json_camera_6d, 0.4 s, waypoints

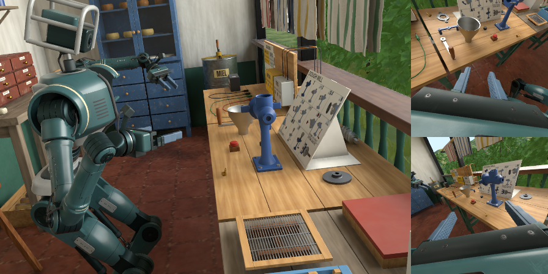R -122 -12 1045, 63 -19 75, 78 12 -62, 110. L -161 -237 1771, 68 68 -29, -63 32 -70, 40. Base. Camera 560, -11 -94 -33
{"right": {"position": [-0.122, -0.012, 1.045], "rotation": [-0.026, -0.975, -0.219, 0.775, 0.119, -0.620], "gripper": 0.110}, "left": {"position": [-0.161, -0.237, 1.771], "rotation": [0.380, -0.661, -0.647, -0.632, 0.325, -0.704], "gripper": 0.040}, "base": [0.000, 0.000, 0.000]}

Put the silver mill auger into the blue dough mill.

{"right": {"position": [-0.121, -0.012, 1.045], "rotation": [-0.026, -0.975, -0.219, 0.776, 0.119, -0.620], "gripper": 0.110}, "left": {"position": [-0.160, -0.237, 1.771], "rotation": [0.380, -0.661, -0.647, -0.632, 0.325, -0.704], "gripper": 0.040}, "base": [0.049, 0.058, -0.158]}
